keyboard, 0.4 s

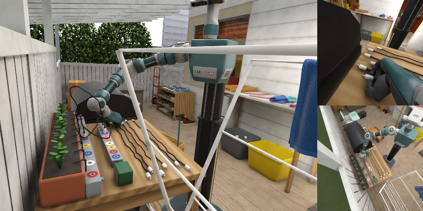R -247 424 1099, -18 89 41, 91 -1 42, 3, tips 17 34 106, 18 60 108, 7 44 74, -10 40 66, -22 39 59. Base. Camera 421, 2 25 97, 100 -6 0

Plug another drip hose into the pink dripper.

> x3 thumb 2 14 -7 index 3 -14 -8 middle 0 0 -4 ring 0 0 -4 little 0 1 -3
